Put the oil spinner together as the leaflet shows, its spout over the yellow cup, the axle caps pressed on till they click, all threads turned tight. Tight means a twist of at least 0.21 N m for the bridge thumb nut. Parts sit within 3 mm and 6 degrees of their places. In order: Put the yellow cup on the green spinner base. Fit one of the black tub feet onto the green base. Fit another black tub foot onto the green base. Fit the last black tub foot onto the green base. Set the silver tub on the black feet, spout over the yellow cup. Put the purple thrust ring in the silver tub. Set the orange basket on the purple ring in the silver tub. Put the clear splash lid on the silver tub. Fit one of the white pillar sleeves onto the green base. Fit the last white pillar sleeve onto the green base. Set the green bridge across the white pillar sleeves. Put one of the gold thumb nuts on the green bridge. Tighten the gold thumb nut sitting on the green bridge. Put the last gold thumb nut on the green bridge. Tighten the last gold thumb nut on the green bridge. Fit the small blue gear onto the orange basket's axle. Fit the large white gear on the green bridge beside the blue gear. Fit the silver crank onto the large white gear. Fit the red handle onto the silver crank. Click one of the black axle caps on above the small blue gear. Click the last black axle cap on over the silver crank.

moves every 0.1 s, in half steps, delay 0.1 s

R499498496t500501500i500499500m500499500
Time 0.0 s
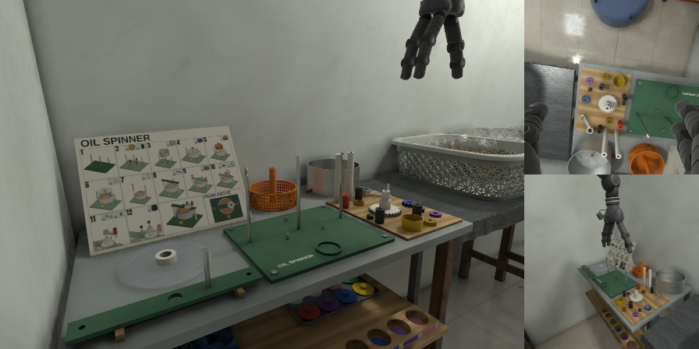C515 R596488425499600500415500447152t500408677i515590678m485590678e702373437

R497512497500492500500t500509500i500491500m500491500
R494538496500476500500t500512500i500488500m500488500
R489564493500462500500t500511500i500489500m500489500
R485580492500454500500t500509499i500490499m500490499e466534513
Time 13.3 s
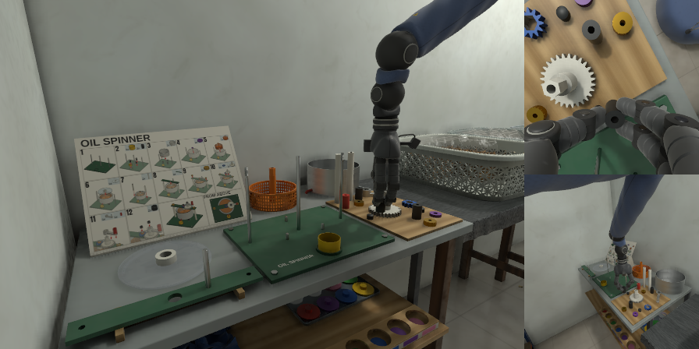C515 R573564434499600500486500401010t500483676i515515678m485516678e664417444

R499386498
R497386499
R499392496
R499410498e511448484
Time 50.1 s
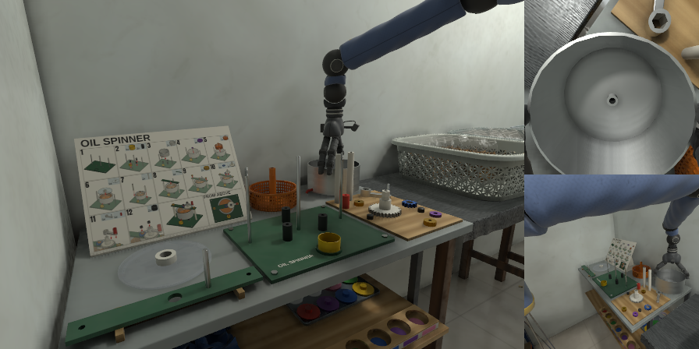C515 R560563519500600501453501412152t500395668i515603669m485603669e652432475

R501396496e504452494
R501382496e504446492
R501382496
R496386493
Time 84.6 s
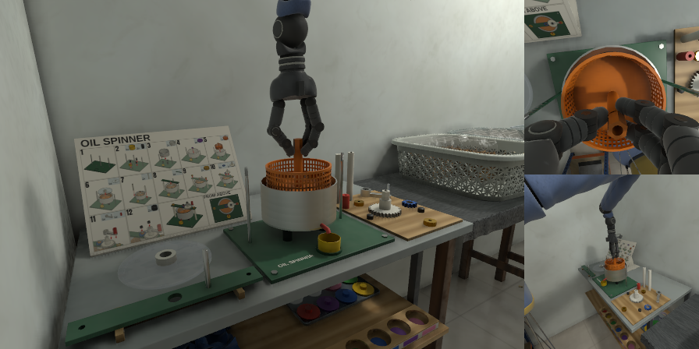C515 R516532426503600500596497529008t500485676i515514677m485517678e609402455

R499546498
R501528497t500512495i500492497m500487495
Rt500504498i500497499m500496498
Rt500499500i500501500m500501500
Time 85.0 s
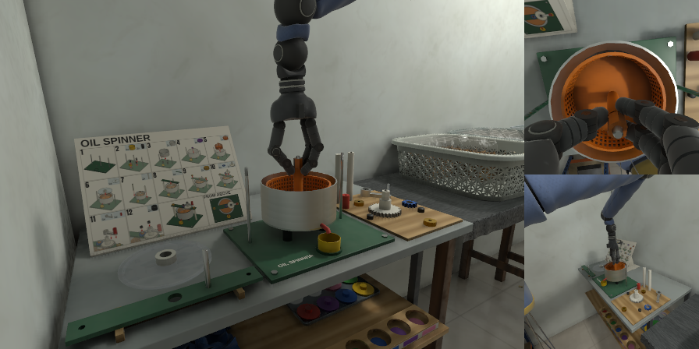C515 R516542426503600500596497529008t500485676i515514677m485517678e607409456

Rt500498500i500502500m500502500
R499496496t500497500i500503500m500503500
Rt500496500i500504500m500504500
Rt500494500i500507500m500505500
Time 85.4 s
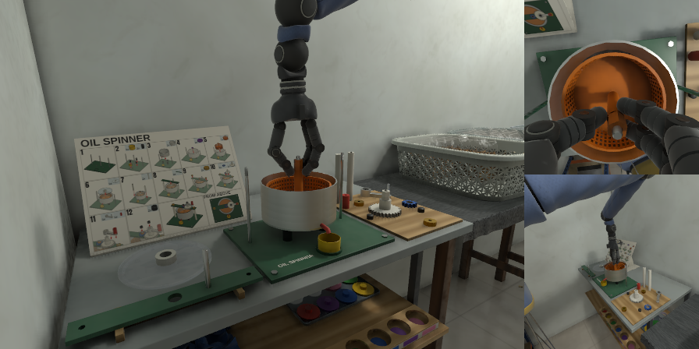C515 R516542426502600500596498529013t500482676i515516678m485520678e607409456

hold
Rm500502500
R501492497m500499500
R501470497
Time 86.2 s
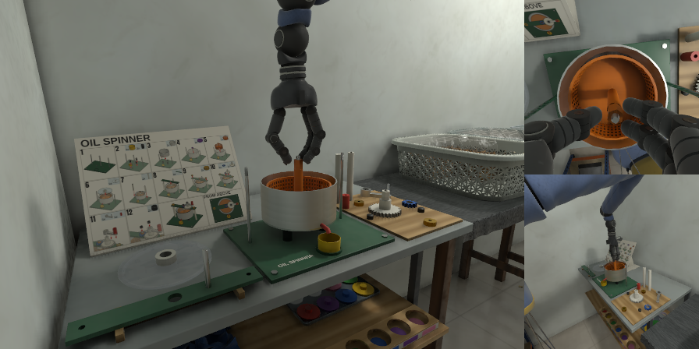C515 R516532426502600500596498529024t500477676i515523678m485523678e610403456

R456410476t500494500i500505500m500505500
R432440466500504500500t500486500i500513500m500513500
R413470459500508500500t500485500i500514500m500514500
R405504455500508500500e414514448
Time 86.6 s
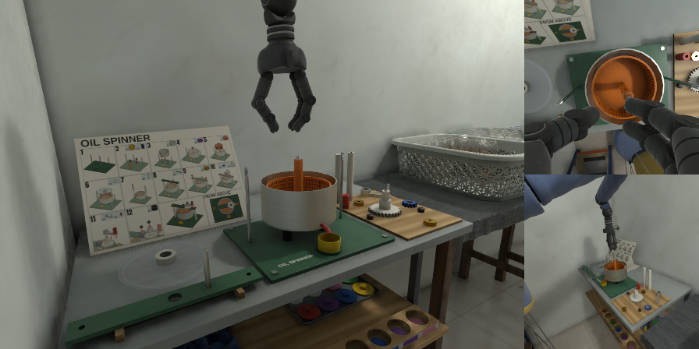C515 R507513422501600500596499528034t500471676i515527678m485527678e605394449

R405524455501508502500
R407532455501506502500
R410536456501506504500
R410538456501506504500
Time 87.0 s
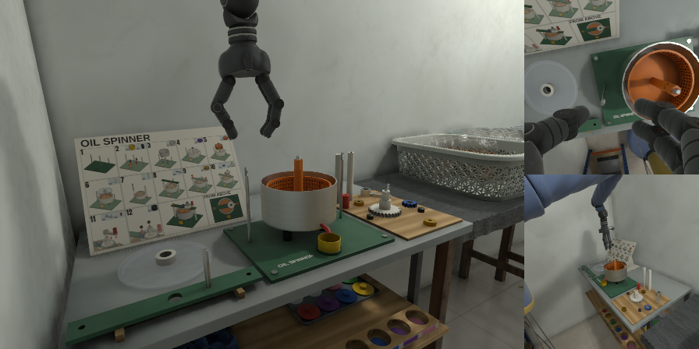C515 R486517413502600500597498522054t500461676i515537678m485537678e586398438

R410540456501506504500
R408538457501506504500
R410540458501506504500
R413548459501508504500
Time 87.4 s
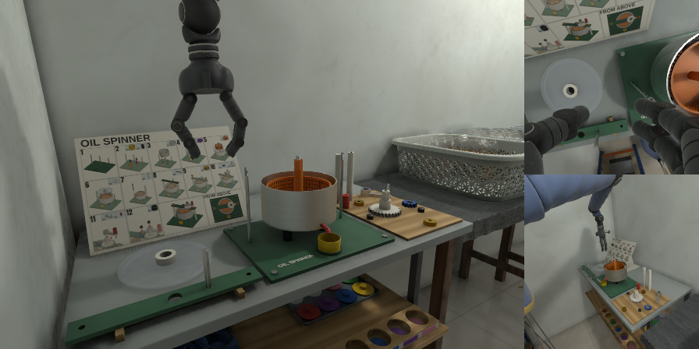C515 R467526404501600500598499518054t500461676i515537678m485538678e569407425

R418558462503508503500
R427570465503506503500
R437580470501504504500
R453590478
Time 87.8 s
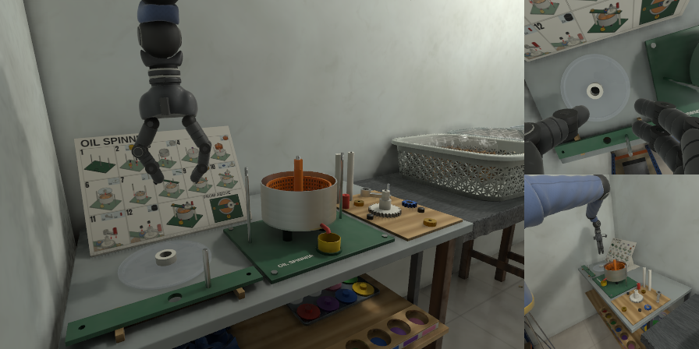C515 R449538396501600500599499513055t500461676i515537678m485538678e554420410

R465598484
R479602488
R492602494503500503500
R497584499
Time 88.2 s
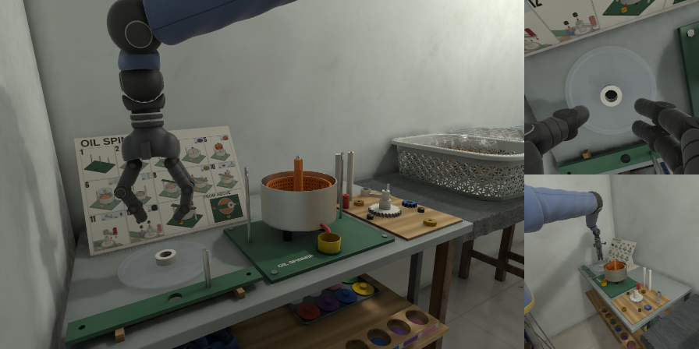C515 R440558393500600500599500512055t500461676i515537678m485538678e545437399

R503558501
R504528501
R503508501
hold
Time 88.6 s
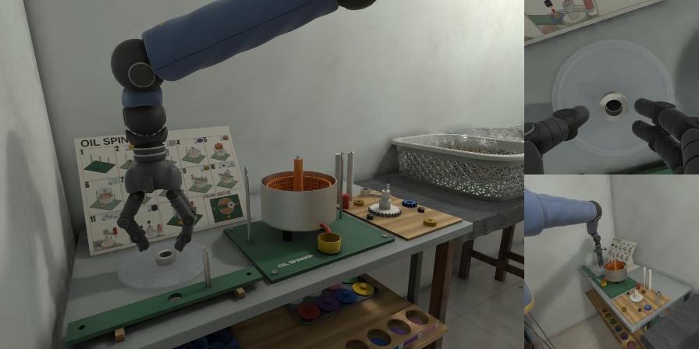C515 R440572393499600500599501512055t500461676i515537678m485538678e544446397

hold
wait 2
R504498499
hold
R504498499
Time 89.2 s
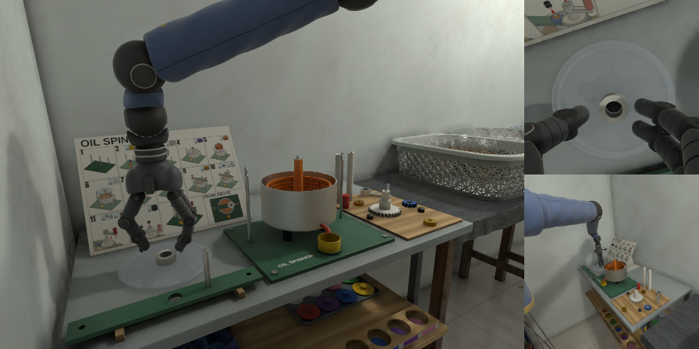C515 R440572393499600501599501512055t500461676i515537678m485538678e544446398

hold
hold
R503520497
R503540497t500503500i500497500m500496500e495552485
R503536497t500511500i500489500m500488500
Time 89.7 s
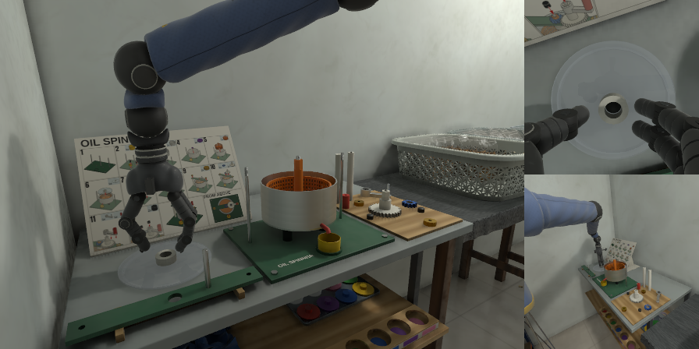C515 R440574393499600501599501512055t500461676i515537678m485538678e544447398

R502514499i500489500
Rt500511500i500489500m500489500
R501498497t500501500i500500499m500499500
Rt500507498i500497499m500495498
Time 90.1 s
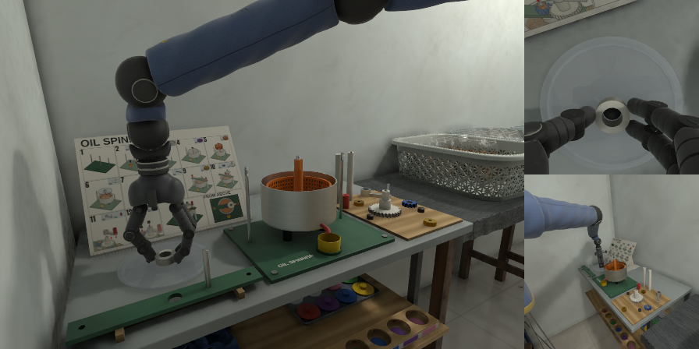C515 R440579393499600501599501512035t500470676i515527678m485528678e544452397

Rt500514495i500492497m500489496
Rt500517494i500489497m500486496
Rt500518494i500487497m500484496
R502492499
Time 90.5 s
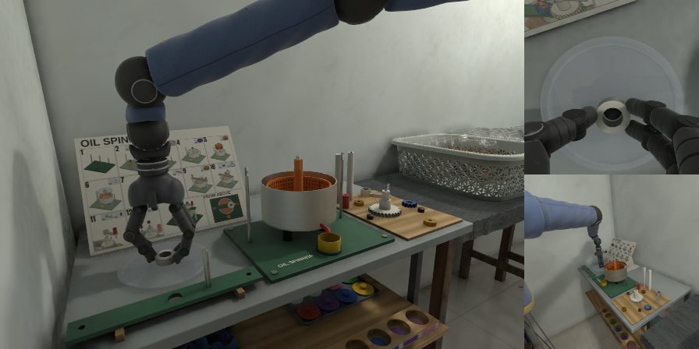C515 R440579393499600501599501512032t500472676i515526677m485528678e544452397

R502468499t500512496i500492498m500488497
R502440499i500493498m500489497
R503410497t500513496i500492497m500488496
R503390497
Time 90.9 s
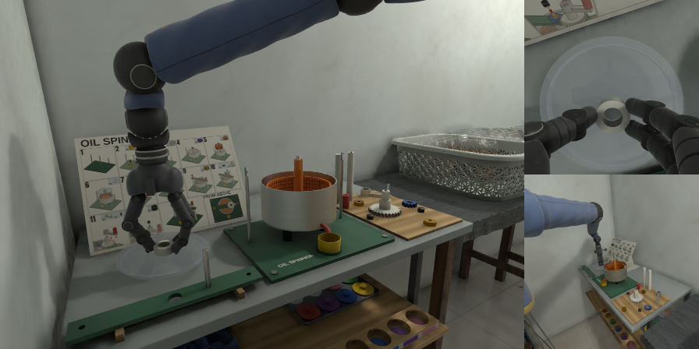C515 R440571393499600501599501512032t500472676i515526677m485527678e545448399

R504382499t500515495i500490497m500486496
R504384499t500517495i500489497m500485496
R509386501t500518494i500488496m500484495
R516388505
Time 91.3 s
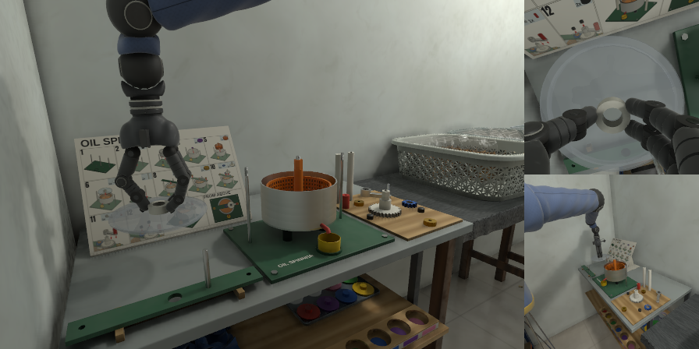C515 R441547393498600501599502512032t500472676i515525677m485527678e548432402

R533394512
R553404520e543422541
R574424533e556420555
R591446540e567438570
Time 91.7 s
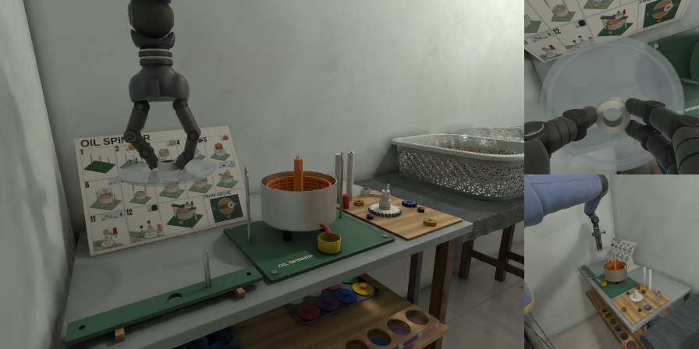C515 R449526396498600501599502512032t500472676i515525677m485527678e555415410

R602472542e576462583
R605488543
R605498545
R603500544
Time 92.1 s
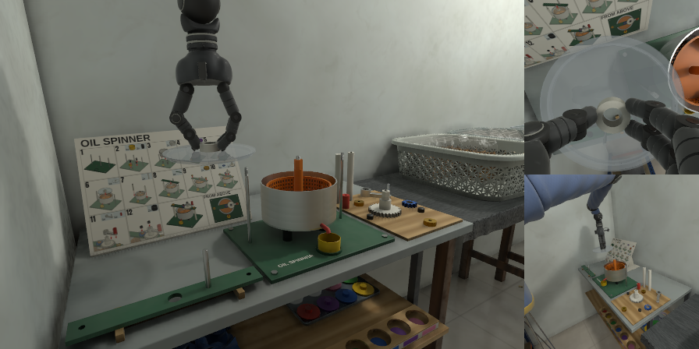C515 R470520405498600501599502512032t500472676i515525677m485527678e572404427

R605502543
R605502543
R605500543
R605500543e588492557
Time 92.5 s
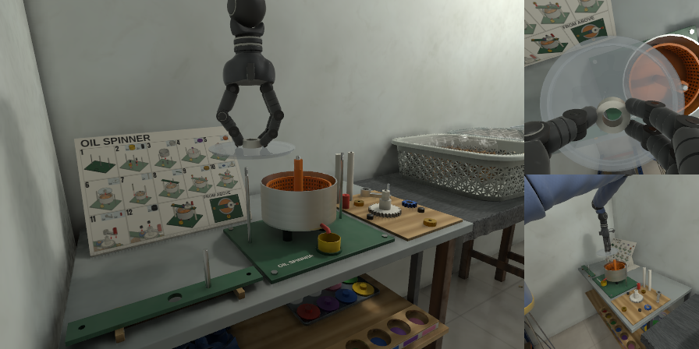C515 R492521415498600501599502512032t500472676i515525677m485527678e591402444

R604500541
R597502540
R571516529
R541526516
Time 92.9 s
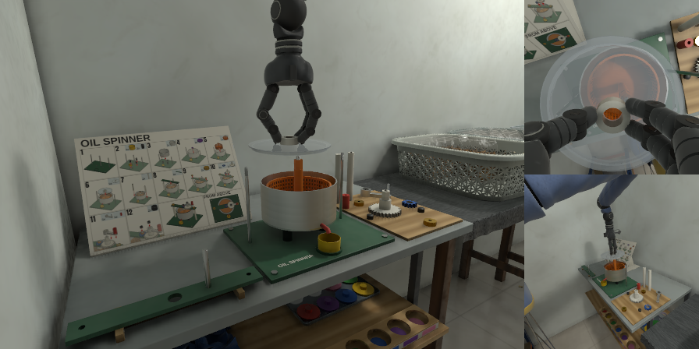C515 R515523425498600501599502512032t500472676i515525677m485527678e614401457

R516522503499500498500
R504508499
hold
R501496497
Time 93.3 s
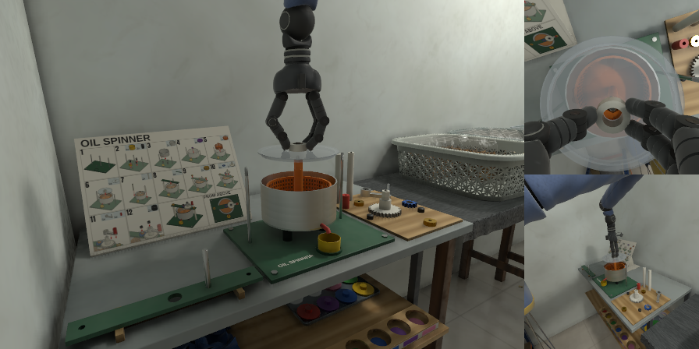C515 R517526426499600500599501512032t500472676i515525677m485527678e615403458

hold
hold
hold
hold
R498498494
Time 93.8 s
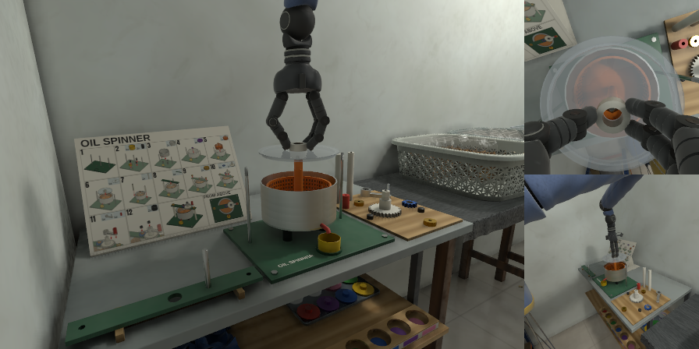C515 R517526426499600500599501512032t500472676i515525677m485527678e615403458

R498496494
hold
hold
hold
R501500496
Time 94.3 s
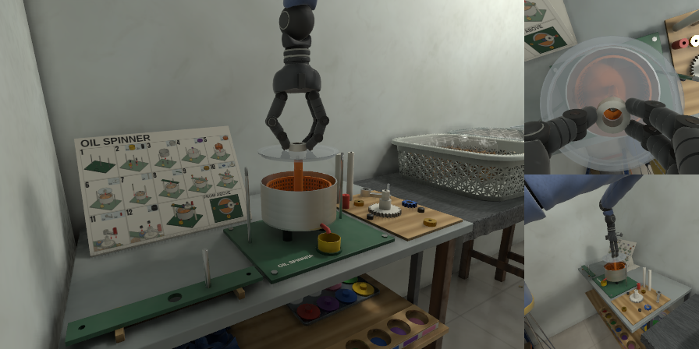C515 R517526426499600500599501512032t500472676i515525677m485527678e615403458

R501504496
R499508498499500498500
R499508498
R501508497
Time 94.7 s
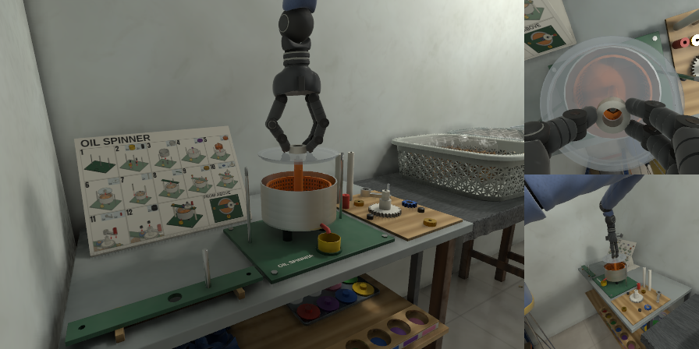C515 R517528426500600500599500512032t500472676i515525677m485527678e614404458

R501508497
R501508497
R499508496
R499506496
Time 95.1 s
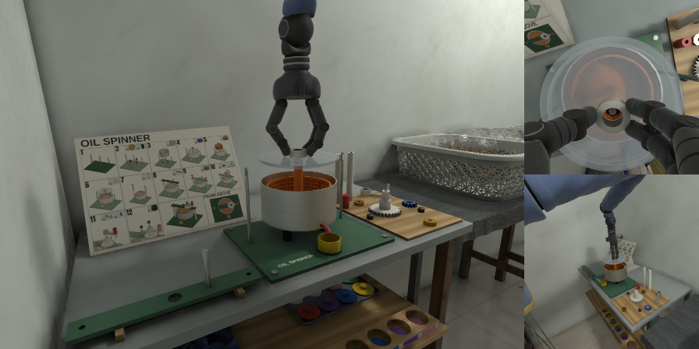C515 R517530426500600500599500512032t500472676i515525677m485527678e614405458

hold
hold
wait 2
R501520497e491512499
R501542497
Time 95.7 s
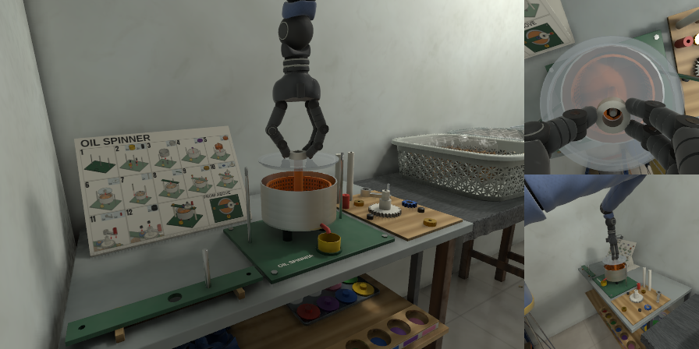C515 R517531426499600500599501512032t500472676i515525677m485527678e613406458

R499552498
R499542498
R501524496
hold
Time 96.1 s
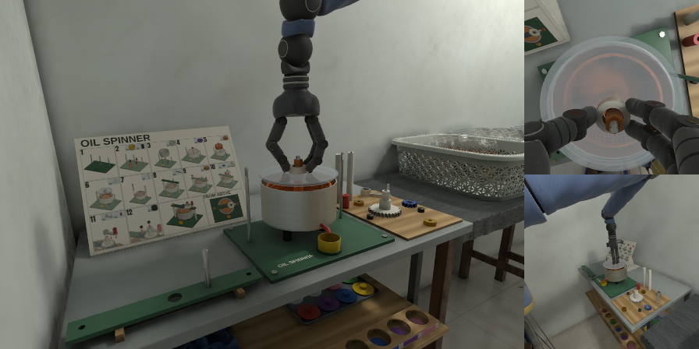C515 R516541426500600500599500512032t500472676i515525677m485527678e611411459

hold
R501496497
hold
hold
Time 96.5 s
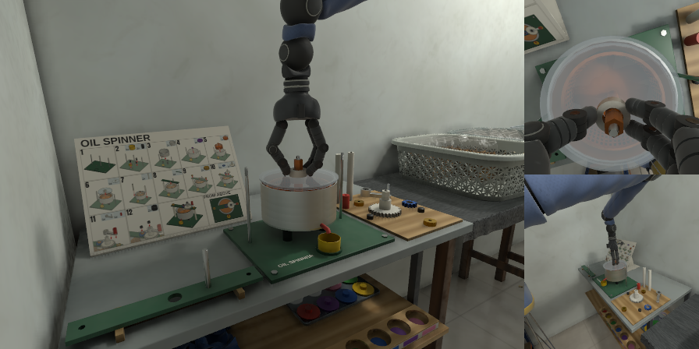C515 R517542426499600500599501512032t500472676i515525677m485527678e611412459

hold
hold
R501496497
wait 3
R499500498
R499504498
R501506497
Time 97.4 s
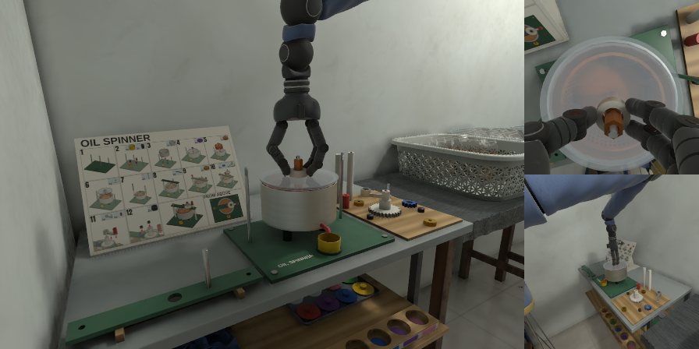C515 R517543426499600500599501512032t500472676i515525677m485527678e611413459

R501508497
R501506496
hold
R501496497
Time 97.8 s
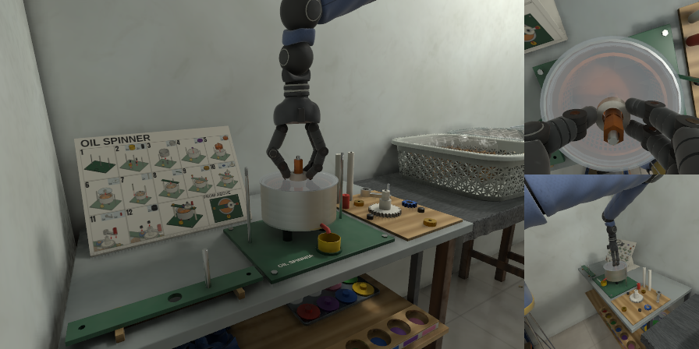C515 R517544426500600500599500512032t500472676i515525677m485527678e611414459

R499496498
hold
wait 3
R501496496t500513496i500491498m500488497
R501494496t500504499i500497499m500496499
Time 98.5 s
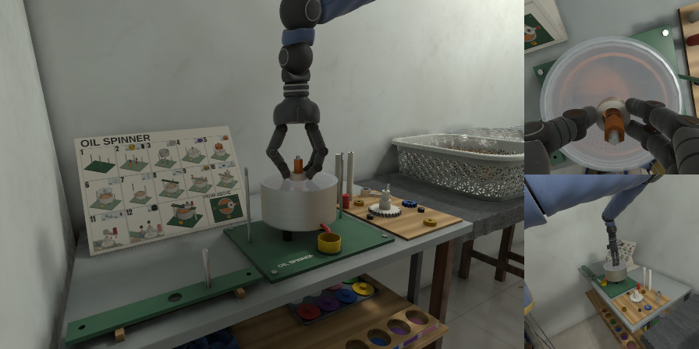C515 R516544426499600500599501512032t500472676i515525677m485527678e610414459

Rt500499500i500501500m500501500
Rt500498500i500502500m500502500
Rt500497500i500503500m500503500
Rt500496500i500504500m500504500
Rt500495500i500505500m500504500
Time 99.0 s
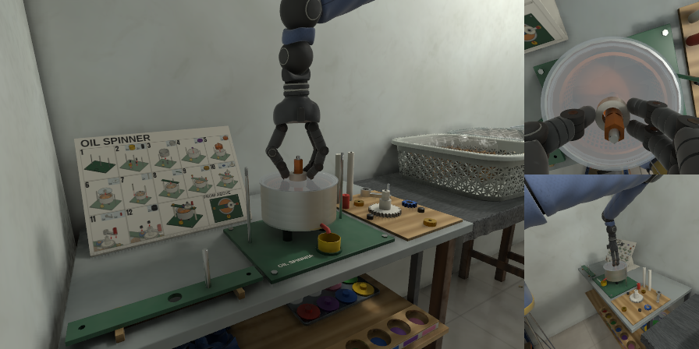C515 R516544426499600500599501512038t500469676i515528677m485530678e611413459

Rt500497500i500505501
Rt500498500
R501496497
Ri500501500
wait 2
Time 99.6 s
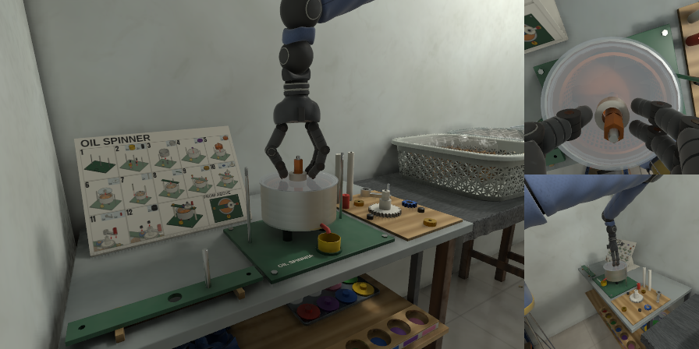C515 R517544426499600500599501512047t500465676i515534678m485534678e611413459

R501472497
R504444501
R515420512
R528414529t500504500i500496500m500495500
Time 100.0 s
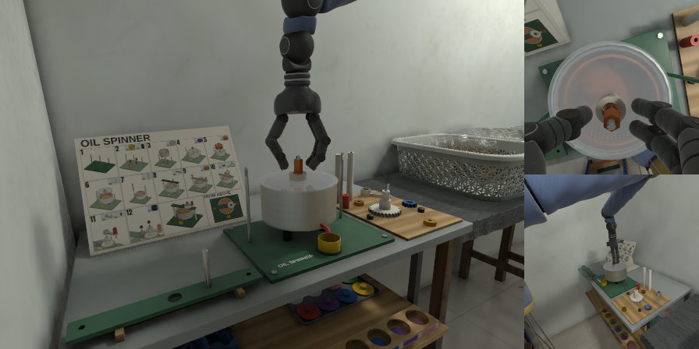C515 R517536427499600500599501512047t500465676i515534678m485534678e613410459

R546432550499508498500t500511500i500489500m500489500e562466515
R559460565499516498500t500504499i500496499m500496499e573482522
R567484575500518500500t500501500i500498500m500497500e576500527
R568498579502516499500t500501500i500499500m500499500e579510529
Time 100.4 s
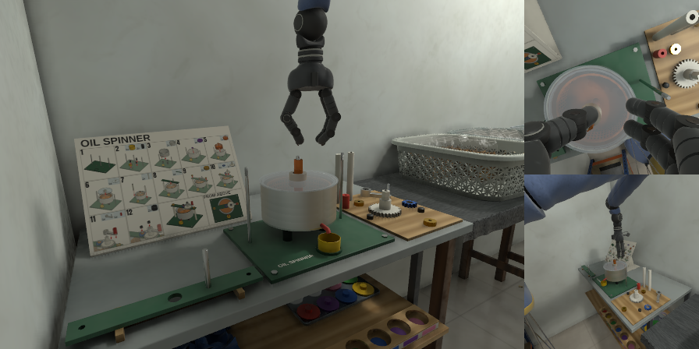C515 R528525439499600500600501504033t500471676i515527678m485527678e626403463

R569506576502516499500t500508499i500493499m500493499e576514526
R569506574500516500500t500502500i500498500m500497500e575516524
R569504574500514500500t500501500m500499500e575516522
R571504576502514499500t500505499i500496499m500495499e573516518
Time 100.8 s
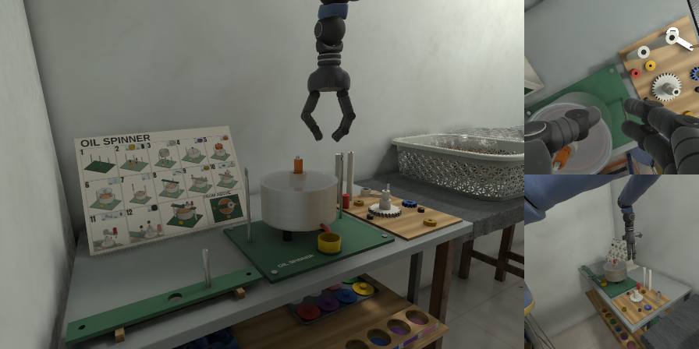C515 R543526456499600500600501493027t500475676i515524677m485523678e644404468

R569506576502514499500t500502501i500498501m500499501e573520516
R567506577502514499500t500503499i500497499m500497499e570518513
R566516573502514499500t500507498i500493498m500493498e561522512
R559526563502514499500t500499500i500500501m500501500e552526510
